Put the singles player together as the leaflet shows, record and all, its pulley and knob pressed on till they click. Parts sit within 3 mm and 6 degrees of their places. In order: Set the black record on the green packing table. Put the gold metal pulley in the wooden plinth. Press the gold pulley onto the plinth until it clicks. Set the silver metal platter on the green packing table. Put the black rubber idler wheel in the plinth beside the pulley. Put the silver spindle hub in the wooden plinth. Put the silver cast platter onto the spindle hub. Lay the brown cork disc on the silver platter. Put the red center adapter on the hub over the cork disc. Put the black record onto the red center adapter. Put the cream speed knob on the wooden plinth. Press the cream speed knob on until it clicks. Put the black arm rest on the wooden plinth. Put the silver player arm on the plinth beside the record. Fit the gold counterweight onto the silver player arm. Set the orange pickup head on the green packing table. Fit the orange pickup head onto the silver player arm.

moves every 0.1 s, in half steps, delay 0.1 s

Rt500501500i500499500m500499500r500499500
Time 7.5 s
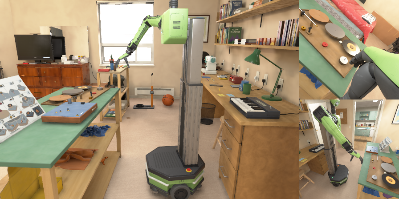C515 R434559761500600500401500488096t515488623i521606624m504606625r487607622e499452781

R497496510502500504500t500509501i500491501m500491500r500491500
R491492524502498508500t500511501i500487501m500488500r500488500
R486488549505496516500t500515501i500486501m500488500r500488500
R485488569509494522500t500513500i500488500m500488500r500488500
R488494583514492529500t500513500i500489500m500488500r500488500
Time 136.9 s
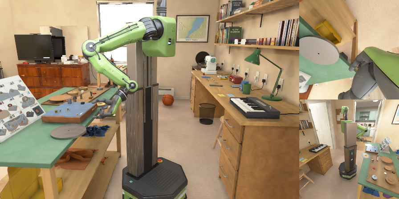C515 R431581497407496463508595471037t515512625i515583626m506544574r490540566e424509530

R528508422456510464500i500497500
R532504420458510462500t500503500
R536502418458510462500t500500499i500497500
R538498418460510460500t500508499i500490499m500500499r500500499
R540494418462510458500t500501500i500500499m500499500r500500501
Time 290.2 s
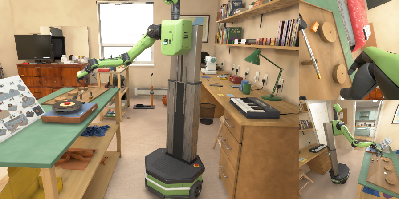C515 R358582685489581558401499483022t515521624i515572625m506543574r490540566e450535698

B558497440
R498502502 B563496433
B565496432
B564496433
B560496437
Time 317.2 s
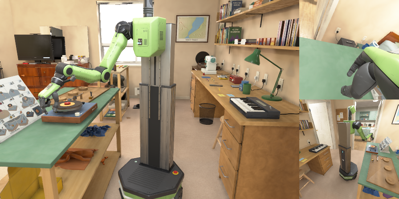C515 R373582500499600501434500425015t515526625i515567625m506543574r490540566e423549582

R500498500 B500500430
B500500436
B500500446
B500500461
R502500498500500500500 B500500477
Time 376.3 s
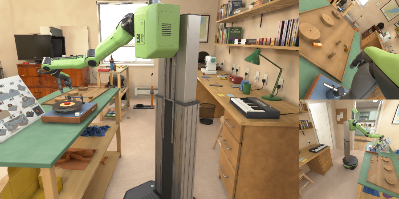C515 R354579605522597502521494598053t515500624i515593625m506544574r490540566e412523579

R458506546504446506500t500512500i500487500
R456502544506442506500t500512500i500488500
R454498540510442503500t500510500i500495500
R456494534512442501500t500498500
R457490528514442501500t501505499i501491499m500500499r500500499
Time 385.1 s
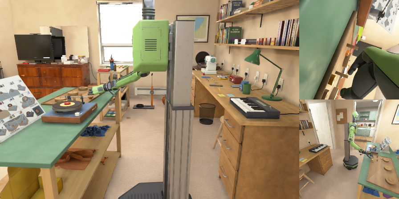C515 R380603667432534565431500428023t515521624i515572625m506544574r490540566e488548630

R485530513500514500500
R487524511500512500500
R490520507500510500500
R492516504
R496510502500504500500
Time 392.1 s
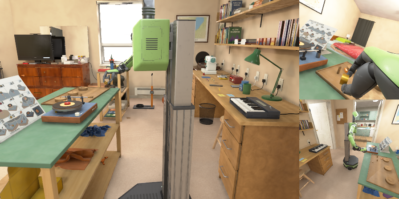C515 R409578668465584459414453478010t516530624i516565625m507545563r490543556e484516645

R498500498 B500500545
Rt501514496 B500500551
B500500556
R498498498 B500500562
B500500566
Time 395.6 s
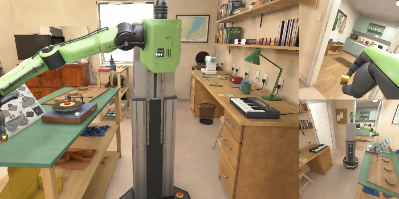C515 R371578415542584467526454415010t515530624i516565625m507545563r490543556e390516489

B491500497
Rt503514496 B483500494
B475501491
B467501489
B460501489
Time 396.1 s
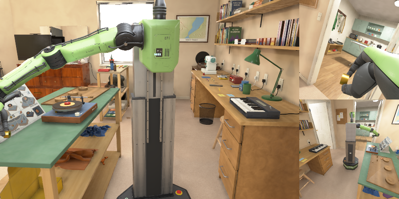C515 R367578425541584466524454415010t516530624i516565625m507545563r490543556e389516497

R500500502 B453501489
B448501486
B442501484
B437501482
B433501480
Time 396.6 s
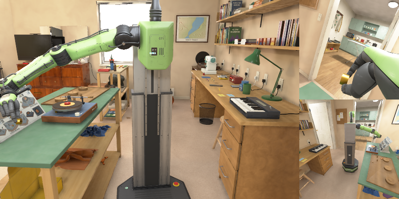C515 R358578459540584464520454414010t516530624i516565625m507545563r490543556e384516528

R498498504 B430502479
B427502478
B426502479
B426502479
B425502478
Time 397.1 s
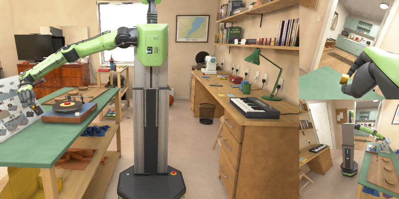C515 R348578509537584460513453412010t516530624i516564625m507545563r490543556e380516574

B425502479
B428501480
B431501480
B434501480
B439501481
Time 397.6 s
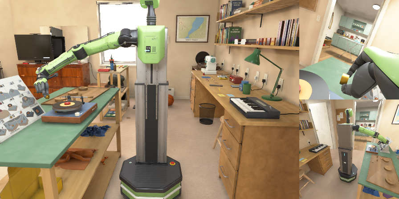C515 R343578559533584458506453412010t516530624i516564625m507545563r490543556e379516622

R502500496 B443501483
R502500496t501515496 B448501485
B455501487
B462501489
B469500491
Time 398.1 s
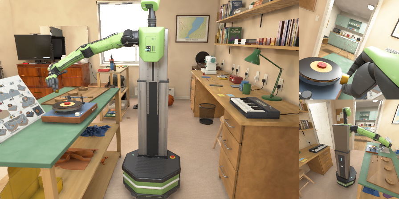C515 R341578596531584456501453412010t516530624i516565625m507545563r490543556e381516658

B477500494
B485500496
B492500496
hold
hold
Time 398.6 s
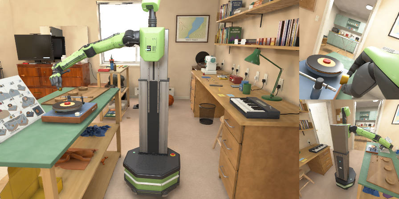C515 R341578607530584455499453412010t516530624i516565625m507545563r490543556e382516671

B500500500
R500502500
R500504502
R500506500
hold
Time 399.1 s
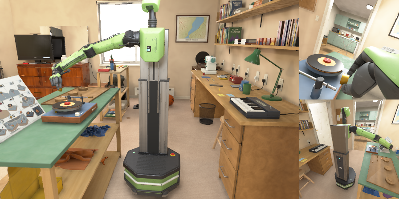C515 R341579607530584456499454411010t516530624i516565625m507545563r490543556e382517671

R502500500
hold
hold
hold
B503500498
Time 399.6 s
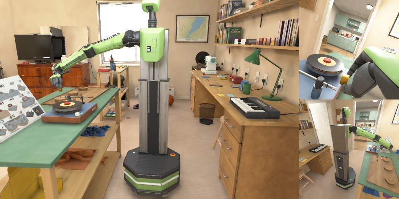C515 R341579607530584456499453411010t516530624i516565625m507545563r490543556e382517671

B514500491
R500500498 B530499481
B545499471
R498504492 B553498466
R498502496 B555498465
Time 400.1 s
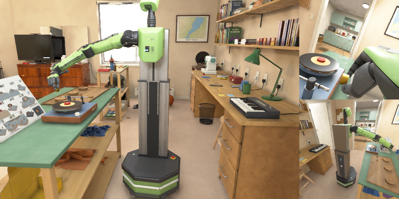C515 R336579603528584454494453412010t516530624i516565625m507545563r490543556e381517666

R498500502500500500500 B552498467
B542499474
B527499483
R502498500
R504496504
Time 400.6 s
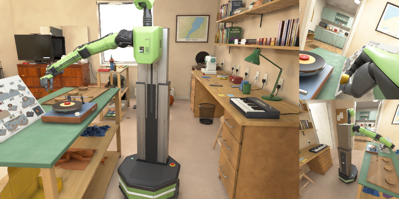C515 R326580598523585452486454412010t516530624i516565625m507545563r490543556e377517657

hold
hold
hold
hold
hold
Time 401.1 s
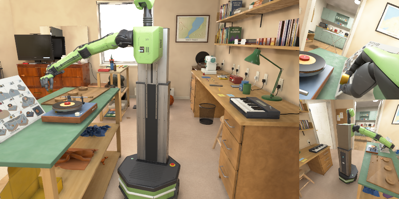C515 R327579598523584452486454413010t516530624i516565625m507545563r490543556e377517656

hold
R512510503502498500500
R522522507506494498500
R535534512510492495500
R541538516512492495500
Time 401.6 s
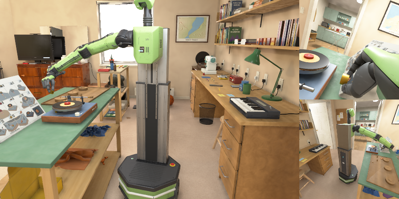C515 R330582599525585454488456411010t516530624i516565625m507545563r490543556e377517657

R541536518512492495500
R535528516510494495500
R527520511508494496500
R518514507
R510506503
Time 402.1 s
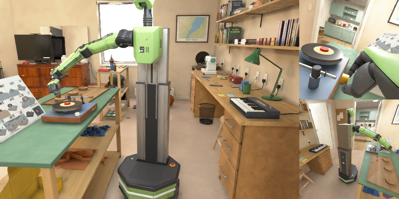C515 R339590603531588463492464407010t516530624i516565625m507545563r490543556e378516660

hold
hold
hold
R504498500496500500500
R506500500490498501500
R508500500486498501500
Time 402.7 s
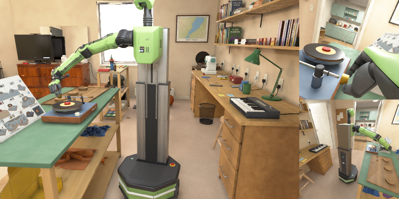C515 R340591604532587462492462408010t516530624i516565625m507545563r490543556e379516660

R510500499484498501500
R510500499484500501500
R510502501486500501500
R508500502488500501500
R506500500492500500500
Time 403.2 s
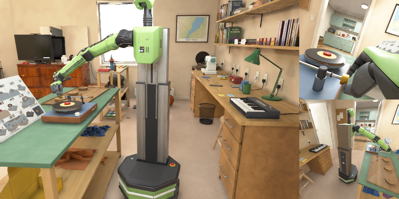C515 R342591603531581451494451413010t516530624i516565625m507545563r490543556e381522661

R504500500496500500500
hold
hold
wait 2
R506500500494500500500
R510500501490498501500
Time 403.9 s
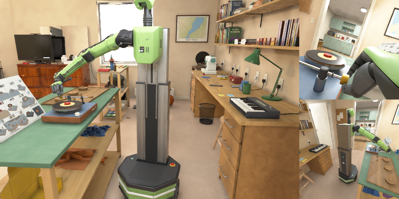C515 R343591603531580449494448415010t516530624i516565625m507545563r490543556e382524661

R514500501486498499500
R514500501486498499500
R516502499488498499500
R514500499492498498500
R514500499494496498500
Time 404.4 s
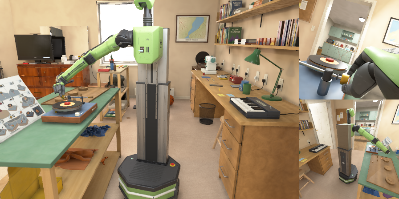C515 R347591603533573441495439421010t515530624i516565625m507545563r490543556e384529661

R512500499
R508500498498498500500
R504500500
hold
hold
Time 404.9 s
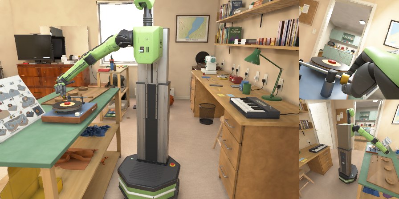C515 R348591603534572440496437423010t515530624i516565625m507545563r490543556e385530662

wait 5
Rt500507498i501493498
Rt501500500i500499500
Rt500498500i500502500
R502500498t500498500i500503500
Rt500497500i500504500
Rt500494500i500505500m500499503r500499502
